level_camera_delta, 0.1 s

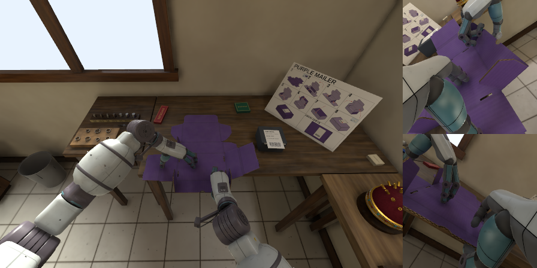R 63 709 336, 0 91 41, -2 -41 91, 21, tips 24 29 134, 25 86 135, 8 54 93. L -109 707 432, 1 100 1, -100 1 -3, 119, tips 21 14 151, 30 -130 153, 5 -133 154. Base. Head 0 49. Camera 728, 0 75 66, 100 0 0

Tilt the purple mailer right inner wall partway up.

R498477519484500500498t500501499i499500500m500500500 L499509499499500504500t501499500i500500500m500503502 B500500500
